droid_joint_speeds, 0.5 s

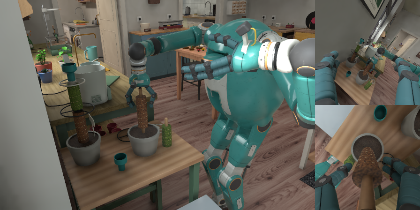R joints 91 24 -61 72 79 -98 97, 514 14 243, 0 0 -100, 84 -54 0, 70, tips 0 -44 145, 12 43 147, -12 43 146. L joints 32 61 39 86 -58 87 -105, 456 421 534, 52 -85 -7, -75 -50 44, 126, tips 0 75 145, 12 -74 147, -12 -74 147. Torso joints 471. Base. Camera 764 943 665, -30 -86 -41, -94 35 -4

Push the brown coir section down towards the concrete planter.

[-0.04, 0.00, -0.02, 0.02, -0.04, 0.04, 0.01, 0.44, 0.000, 0.000, 0.000, 0.000, 0.000, 0.000, 0.000, 0.000, 0.000, 0.00, 0.00, 0.00, 0.00, 0.00, 0.00, 0.00, 0.00, 0.000, 0.000, 0.000, 0.000, 0.000, 0.000, 0.000, 0.000, 0.000, 0.000, 0.000, 0.000, 0.000]
